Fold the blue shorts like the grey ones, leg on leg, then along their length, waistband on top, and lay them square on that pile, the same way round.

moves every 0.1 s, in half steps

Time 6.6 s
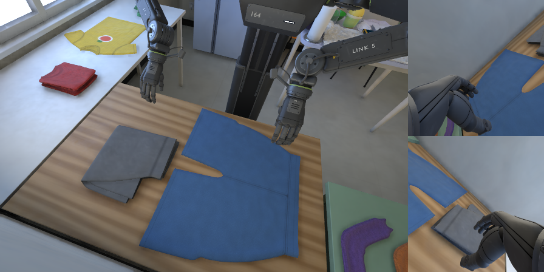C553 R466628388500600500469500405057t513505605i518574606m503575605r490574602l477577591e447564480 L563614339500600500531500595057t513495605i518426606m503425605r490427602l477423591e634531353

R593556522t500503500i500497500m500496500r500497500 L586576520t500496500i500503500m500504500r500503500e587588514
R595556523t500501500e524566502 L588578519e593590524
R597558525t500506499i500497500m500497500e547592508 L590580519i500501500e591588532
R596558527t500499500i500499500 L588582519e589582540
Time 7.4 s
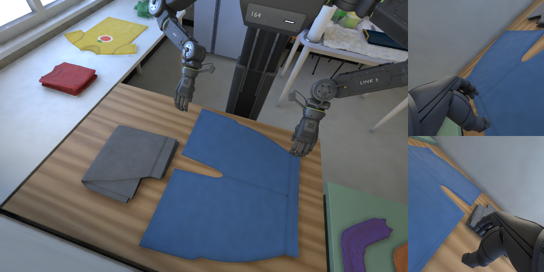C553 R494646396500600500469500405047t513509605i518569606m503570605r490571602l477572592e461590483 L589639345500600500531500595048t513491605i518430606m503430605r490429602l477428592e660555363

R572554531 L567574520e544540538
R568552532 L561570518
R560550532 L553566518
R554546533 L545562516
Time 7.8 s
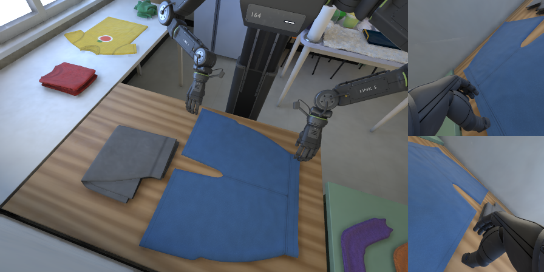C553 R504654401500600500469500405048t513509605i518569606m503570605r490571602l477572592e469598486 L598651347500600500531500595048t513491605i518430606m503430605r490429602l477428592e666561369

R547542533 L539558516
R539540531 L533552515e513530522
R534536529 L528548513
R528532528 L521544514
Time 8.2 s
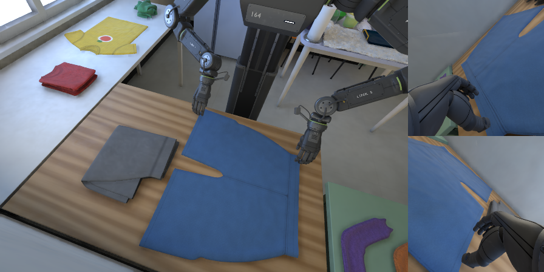C553 R510661406500600500469500405048t513509605i518569606m503570605r490571602l477572592e475601489 L603659349500600500531500595048t513491605i518430606m503430605r490429602l477428592e668566372

R524528529 L517538513
R518524527 L512534511
R512520524 L508528510
R509518521 L504522507
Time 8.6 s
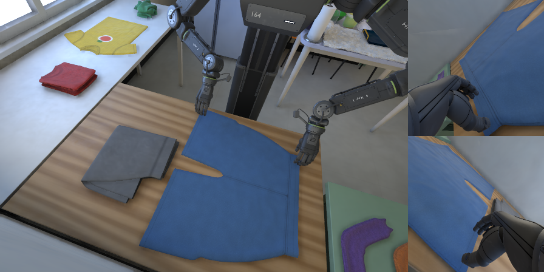C553 R513665409500600500469500405048t513509605i518569606m503570605r490571602l477572592e478602492 L605665351500600500531500595048t513491605i518430606m503430605r490429602l477428592e668569373

R507512514 L503514505
hold
hold
L501500502
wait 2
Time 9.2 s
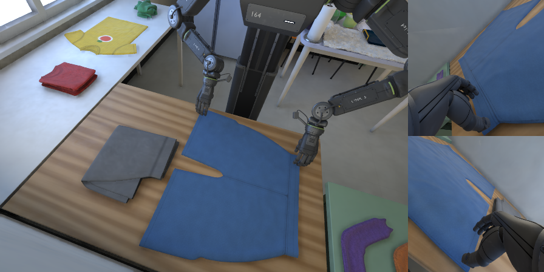C553 R514666411500600500469500405048t513509605i518569606m503570605r490571602l477572592e479602493 L605666351500600500531500595048t513491605i518430606m503430605r490429602l477428592e667570374

hold
hold
R499498504 L499498504
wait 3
R501504502 L501504502
R501510502 L502510501
R499518502 L502516501
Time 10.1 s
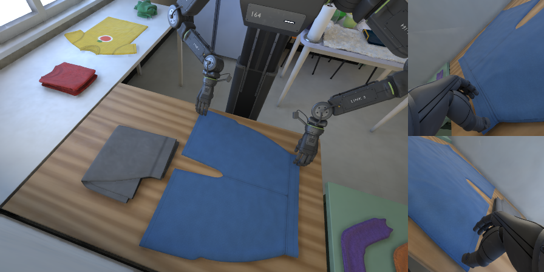C553 R514666411500600500469500405048t513509605i518569606m503570605r490571602l477572592e479602493 L605667351500600500531500595048t513491605i518430606m503430605r490429602l477428592e667571374

R499522502 L502520501
R499524502 L502524501
R499524502 L502524501
R499522502 L502522501
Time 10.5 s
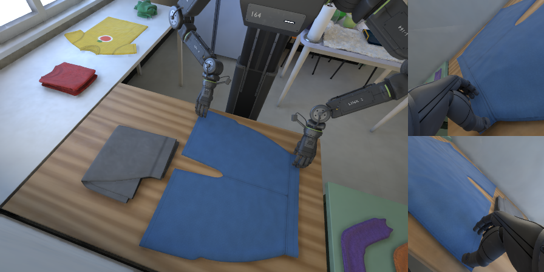C553 R513670411500600500469500405048t513509605i518569606m503570605r490571602l477572592e480603493 L606670351500600500531500595048t513491605i518430606m503430605r490429602l477428592e666573374

R499520502 L500518500
L499514502
hold
hold
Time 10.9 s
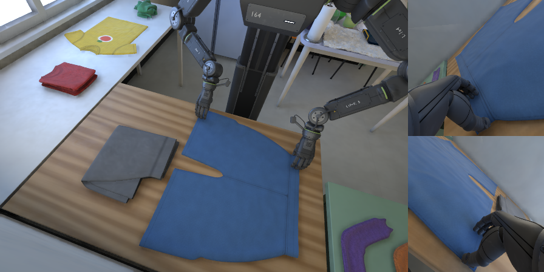C553 R513672411500600500469500405048t513509605i518569606m503570605r490571602l477572592e481603493 L606673351500600500531500595048t513491605i518430606m503430605r490429602l477428592e665574374

hold
R499504502 L501502502
R499508502 L501506502
Li500500499m500501500
hold
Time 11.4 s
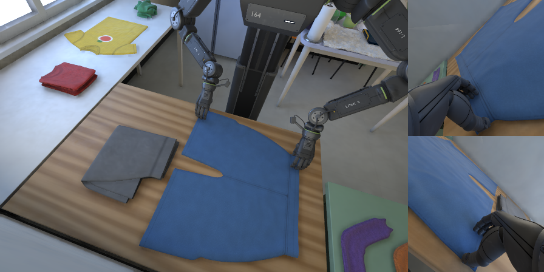C553 R513673411500600500469500405047t513509605i518569606m503570605r490571602l477572592e481603493 L606673351500600500531500595048t513491605i518430605m503430605r490429602l477428592e665575374

Ri500501500
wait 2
Rt500504500i500495500m500495500r500495500l500495500 Lt500495500i500505501m500505501r500505500l500505500
Lm500505500
Rr500495500l500496500 Li500505500r500505500l500505500
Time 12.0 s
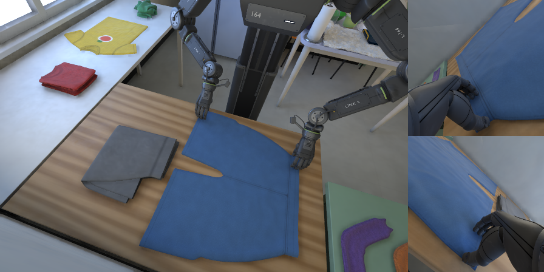C553 R513673411500600499469499405043t513512605i518567606m503568605r490567602l477568592e481604493 L606673351500600500531500595044t513488605i518432606m503432605r490433602l477432592e665575374

Rt500504500i500495500m500495500r500495500l500496500 L501504502t500496500i500505500m500505500r500505500l500505500
Rt500504500i500495500m500495500r500495500l500496500 Lt500496500i500505500m500505500r500505500l500505500
Rt500504500i500494500m500495500r500495500l500496500 Lt500496500i500505500m500505500r500505500l500505500
Rt500505500i500494500m500495500r500495500l500496500 Lt500496500i500505500m500505500r500505500l500505500
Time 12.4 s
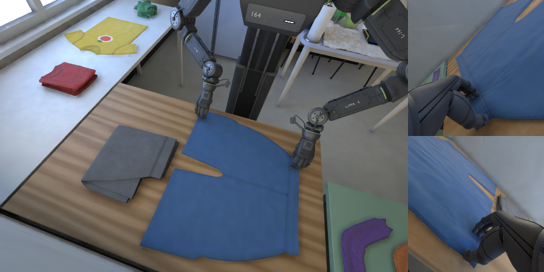C553 R513673411500600499469499405036t513515605i518564606m504564605r490561602l477564592e481604493 L606673351500600500531500595037t513485605i518435606m504435605r490439602l477438592e665575374

Rt500505500i500494500m500495500r500495500l500496500 Lt500495500i500505500m500505500r500505500l500505500
Rt500505500i500493500m500495500r500495500l500496500 Lt500495500i500506500m500505500r500505500l500505500
Rt500506500i500492500m500495500r500494500l500495500 Lt500494500i500506500m500505500r500505500l500505500
Rt499506499i500491499m500495500r500494500l500495500 Lt499494500i500506500m500505500r500505500l500505500
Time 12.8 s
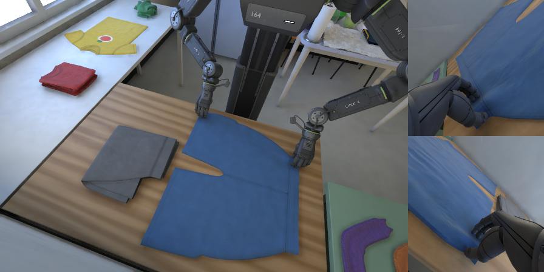C553 R513673411500600499469499405026t513521605i518560606m504559605r490555602l477558592e481604493 L605673351500600500531500595029t513481605i518439606m504440605r490445602l477444592e665575374

Rt499506500i500494499m500495500r500494500l500495500 Lt499494500i500507500m500505500r500505500l500505500
Rt500505500i499497499m500495500r500494500l500495500 Lt499494500i500507500m500505500r500505500l500505500
Rt500505500m500495500r500494500l500495500 Lt500493499i500508499m500506499r500505500l500505500
Rt500506500m500495500r500494500l500495500 Lt499492499i500509499m500506500r500506500l500505500
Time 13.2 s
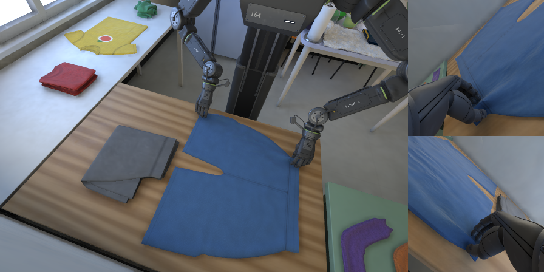C553 R513673411500600499469500405015t513527605i518556606m504553606r490547603l477552592e481604493 L605673351500600500531500595018t513476605i518445606m504445605r490451602l477450592e665575374

Rt500506500m500494500r500494499l500495500 Lt499493499i500508499m500505500r500506500l500505500
Rt500506500m500494500r500494499l500494500 Lt499494499i500502499m500505500r500506500l500505500
Rt500508499m500499499r500494500l500494500 Lt499494500m500505500r500506500l500505500
Rt500509499r500496500l500494500 Lm500505500r500505499l500505500
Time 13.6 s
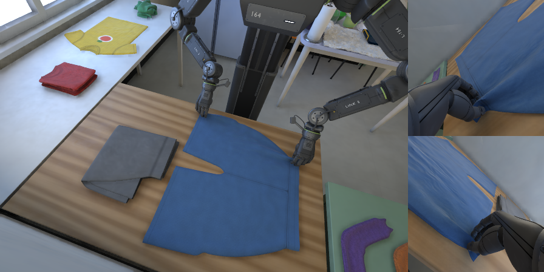C553 R513673411500600500469500405010t513530606i517555605m504551606r489541602l476545592e481604493 L605673351500600500531500595008t513470605i518449605m504450606r489458603l476457592e665575374

Rt500507499i500499500m500497499r500503500l500497500 Lt499494499m500501499
Rt501518493i500491498m500493498r500506499l501504500 Lt499492499i500499500m500500499
Rt503531484i500484495m500488496 Lt500490497i499502500m500503499r500495500l500496500
Rt505538476i499481492m500485494r500502500l500504500 Lt502477490i499510497m500508498l500494500
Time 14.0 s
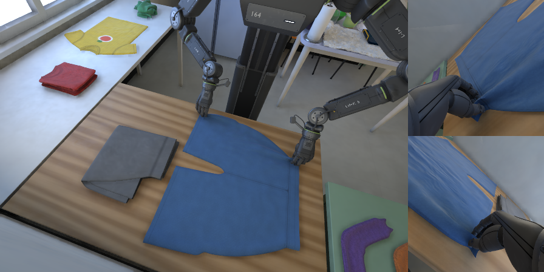C553 R514673411500600500469500405002t514537604i518552605m503552606r489544602l477546592e481604493 L606673351500600500531500595006t513467605i518448605m504450605r489459603l476459592e665575374

Rt504534477i499482492 Lt504466480i499518493m500512496r500497500
Lt504464477i499520491m500513494
Rt505533478
Rm503487494
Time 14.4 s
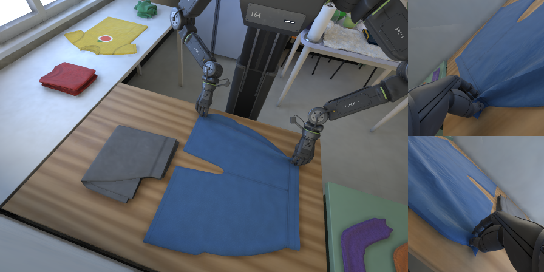C553 R513673411500600500469500405000t514539604i517552605m501550606r489544602l477547592e481604493 L605673351500600500531500595001t515464604i519449605m502451605r489455603l476454592e665575374

hold
Ll501501500
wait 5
R499496498e491498494 L504500501
R498484493 L502494501
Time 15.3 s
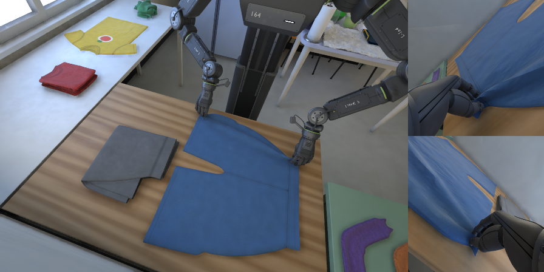C553 R513673411500600500469500405000t514539604i517552605m504550606r489544602l477547592e481603493 L605673351500600500531500595001t515464604i519448605m502451605r489455603l477455592e665575374

R495472486 L502488499
R493462480 L501484498
R491454477 L501478498e505484495
R492450473 L499476498e505482495
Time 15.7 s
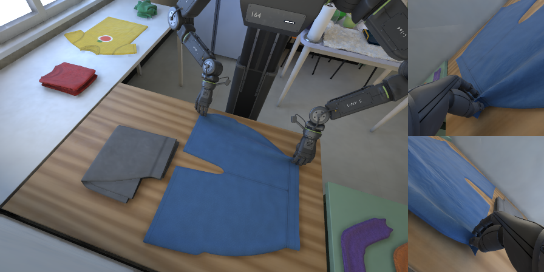C553 R512668408500600500469500405000t514539604i517553605m504549606r489544602l477547592e479603491 L606671351500600500531500595001t515464604i519448605m502452605r489455603l477455592e666573374

R491444471 L499472498e507480496
R490440466 L497472495
R489438464 L497470495
R488434460 L498470493
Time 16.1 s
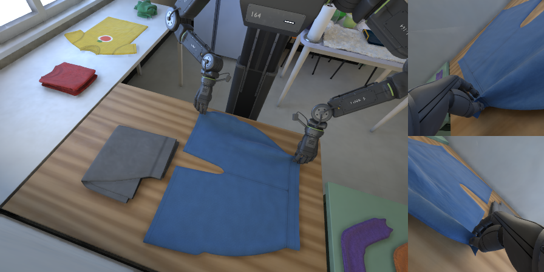C553 R511659403500600500469500405000t514539604i517553605m504549606r489544602l477547592e476603488 L605667350500600500531500595001t515464604i519448605m502452605r489455603l477455592e667570373

R488432458 L496468493
R489430456 L494468490
R487430453 L495468488
R486430451e484506448 L495470488
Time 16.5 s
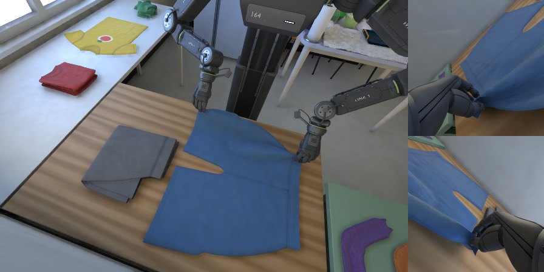C553 R509649396500600500469500405000t514539604i517553605m504549606r489544602l477547592e474604482 L604662348500600500531500595001t515464604i519448605m502452605r489455603l477455592e668568373

R489438456e486504449 L495474486
R490446460e486502451 L495478488
R497450462498498499500e435460417 L494480490
R497454464e383404377 L494480490
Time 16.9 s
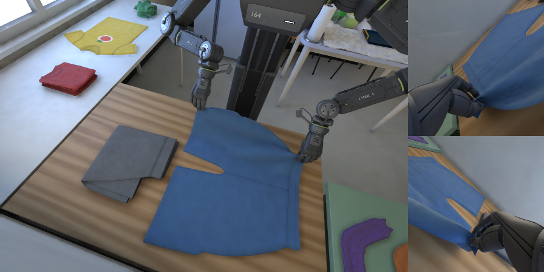C553 R508640389500600500469500405000t514539604i517553605m504549606r489544602l477547592e471604473 L604658346500600500531500595001t515464604i519448605m502452605r489455603l477455592e669566373

R488454466500500500500e367366358 L494480490
R478456467e393364373 L495480488
R474452464e427382398 L493478488
R477446461e453402420 L493478488
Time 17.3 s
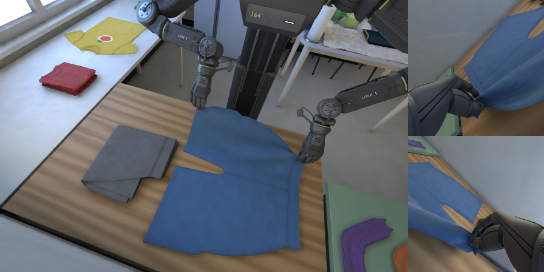C553 R507633382500600499470499405000t514539604i517553605m504549606r489544602l477547592e454585453 L602655344500600500531500595001t515464604i519448605m502452605r489455603l477455592e669564372

R482444458e470422434 L493478488
R486446457e481440445 L493478486
R488452460e489452456 L493480486
R491458465e495464464 L495484486
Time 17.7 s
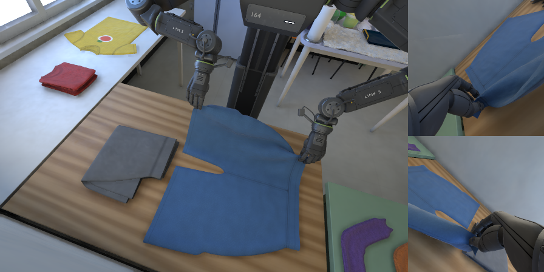C553 R504624376500600500469500405000t514539604i517553605m504549606r489544602l477547592e450575443 L601652342500600500531500595001t515464604i519448605m502452605r489455603l477455592e669562372

R492470475 L496488491
R495482486
hold
hold
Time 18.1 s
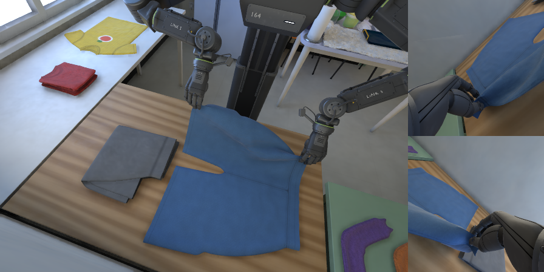C553 R503621372500600500469500405000t514539604i517553605m504549606r489544602l477547592e449572441 L601651340500600500531500595001t515464604i519448605m502452605r489455603l477455592e668562371

L499498502
hold
R501498502
hold
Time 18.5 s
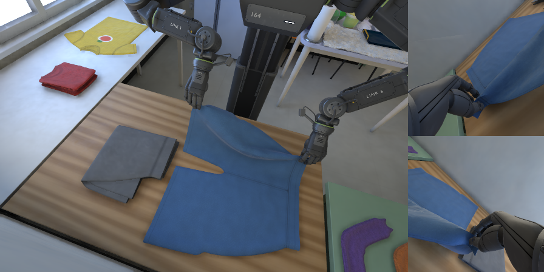C553 R503621372500600500469500405000t514539604i517553605m504549606r489544602l477547592e449572441 L601651340500600500531500595001t515464604i519448605m502452605r489455603l477455592e668562371

hold
hold
hold
hold
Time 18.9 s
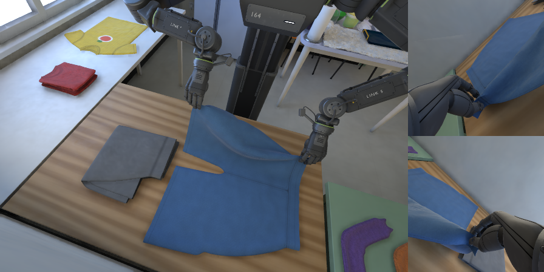C553 R503621372500600500469500405000t514539604i517553605m504549606r489544602l477547592e449572440 L601651340500600500531500595001t515464604i519448605m502452605r489455603l477455592e668562371

hold
hold
hold
hold
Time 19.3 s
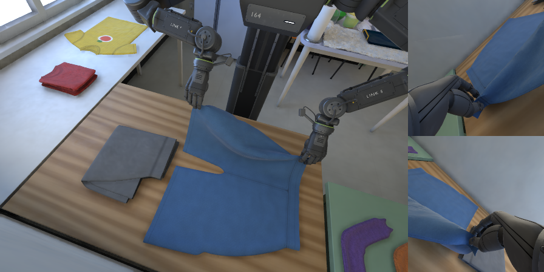C553 R503621372500600500469500405000t514539604i517553605m504549606r489544602l477547592e449572440 L601651340500600500531500595001t515464604i519448605m502452605r489455603l477455592e668562371

hold
hold
hold
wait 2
B503500500
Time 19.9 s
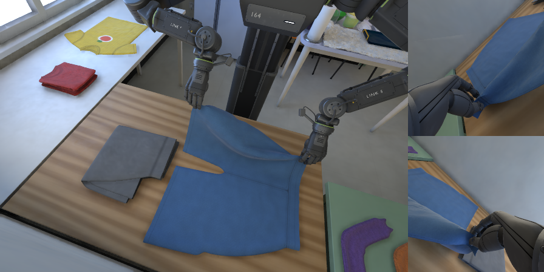C553 R503621372500600500469500405000t514539604i517553605m504549606r489544602l477547592e449572440 L601651340500600500531500595001t515464604i519448605m502452605r489455603l477455592e668562371

B511500500
B522500500
B533500500
B542500500
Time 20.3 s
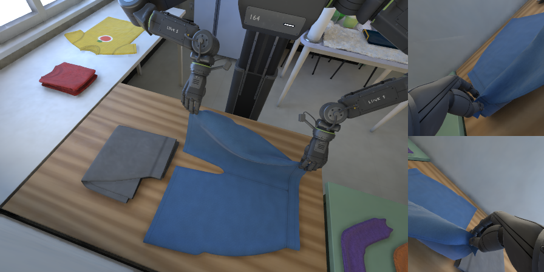C553 R500620363500600500469500405000t514539604i517553605m504549606r489544602l477547592e447572433 L598651331500600500531500595001t515464604i519448605m502452605r489455603l477455592e666562363

B549500500
B553500500
B554500500
B552500500
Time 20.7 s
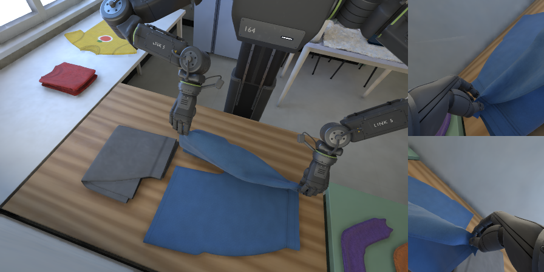C553 R493621341500600500469500405000t514539604i517553605m504549606r489544602l477547592e440572412 L591651309500600500531500595001t515464604i519448605m502452605r489455603l477455592e659562343

B547500499
B539500499
B530500500
B519500500
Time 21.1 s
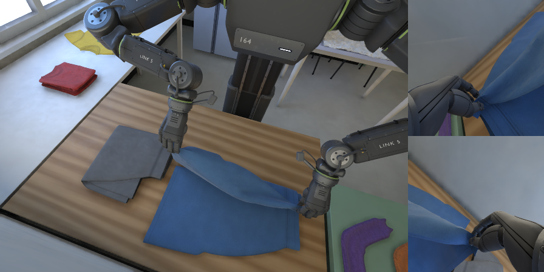C553 R488621326500600500469500405000t514539604i517553605m504549606r489544602l477547592e435572396 L586651294500600501531499595001t515464604i519448605m502452605r489455603l477455592e654562327

hold
hold
hold
hold
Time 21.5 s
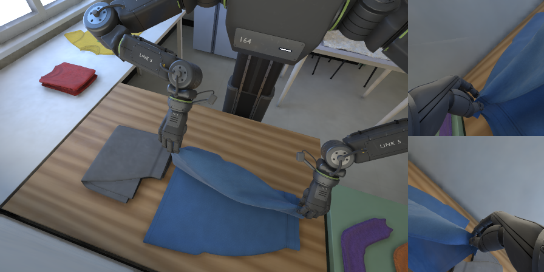C553 R488620327500600500469500405000t514539604i517553605m504549606r489544602l477547592e434572395 L586651295500600500531500595001t515464604i519448605m502452605r489455603l477455592e653562325

hold
hold
hold
hold
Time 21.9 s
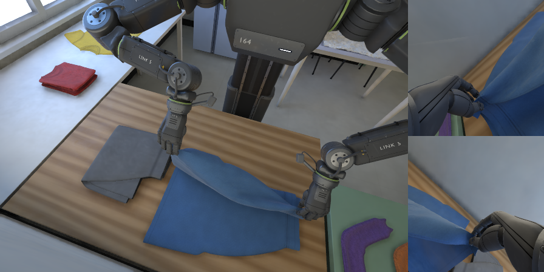C553 R488621326500600500469500405000t514539604i517553605m504549606r489544602l477547592e434572395 L585651294500600500531500595001t515464604i519448605m502452605r489455603l477455592e653562325

hold
hold
hold
hold
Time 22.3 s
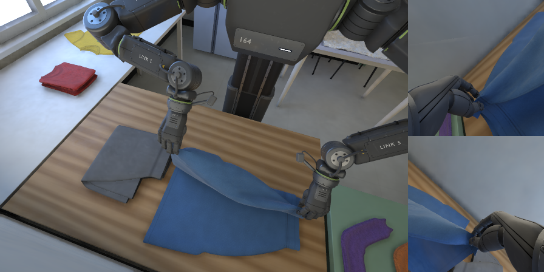C553 R488621326500600500469500405000t514539604i517553605m504549606r489544602l477547592e434572395 L585651294500600500531500595001t515464604i519448605m502452605r489455603l477455592e653562325

hold
hold
R499500502
R498508493 L500502500
R492518481502500499500 L501504498502500499500
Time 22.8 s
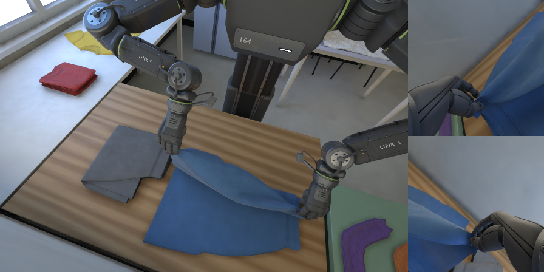C553 R488621326500600500469500405000t514539604i517553605m504549606r489544602l477547592e434572395 L585651294500600500531500595001t515464604i519448605m502452605r489455603l477455592e653562325

R489528470504500499500 L500508494504500499500
R487534463507500498500 L500510492507500498500
R484540459507500498500 L499514489507500498500
R483544454507500498500 L499514489507500498500
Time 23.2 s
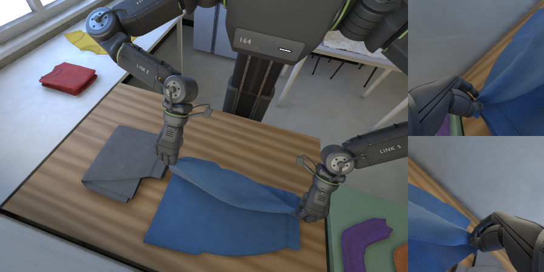C553 R486627320501600504469504405000t514539604i517553605m504549606r489544602l477547592e436573392 L585653293501600504531496595001t515464604i519448605m502452605r489455603l477455592e652562324

R482548452507500498500 L499516489507500498500
R482550450507500498500 L499516489507500498500
R483554448507500498500 L499518489507500498500
R481556447507500498500 L499520489509500498500
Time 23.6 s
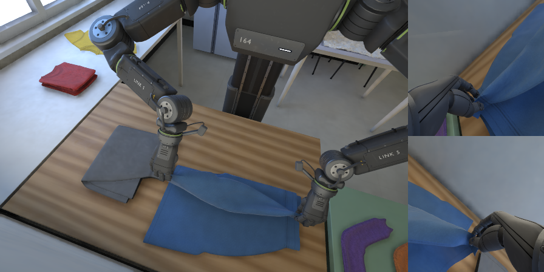C553 R483635312503600508469509405000t514539604i517553605m504549606r489544602l477547592e439576387 L585656291503600508531492595001t515464604i519448605m502453605r489455603l477455592e649562322

R481560447507500498500 L499520487509500496500
R481560447509500498500e529516458 L499520487509500496500
R483562448509500496500e532516457 L499522487509500496500
R482562450509500496500e534516455 L499522489509500496500
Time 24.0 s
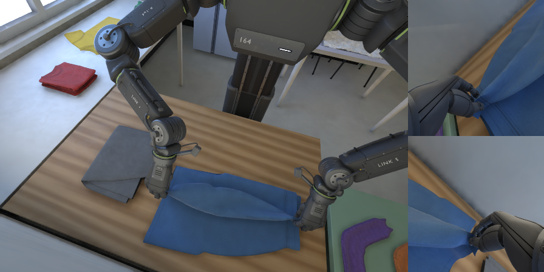C553 R480645303504599514470514406000t514539604i517553605m504549606r489544602l477547592e443579381 L585660289504599513531486594001t515464604i519448605m502453605r489455603l477455592e646563320

R482562452507500496500e536518456 L499522489509500496500
R483560454507500498500 L499522489509500498500
R482558456507500498500 L499522489509498498500
R486558459507500498500 L498522491509500498500
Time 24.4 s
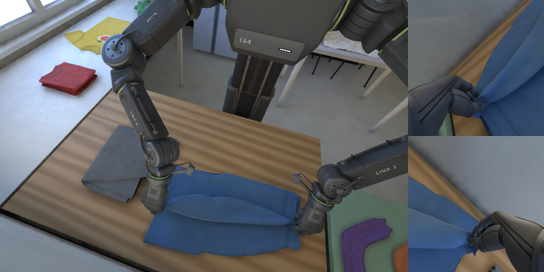C553 R478655296506598518470519407000t514539604i517553605m504549606r489544602l477547592e449582375 L585663287506598518531481593001t515464604i519448605m502453605r489455603l477455592e643564318

R487556463507502498500 L498522491507500496500
R486554465506502500500 L498520493507500498500
R487548470506500500500 L500518494507500498500
R489544472506500500500 L500516494507500498500
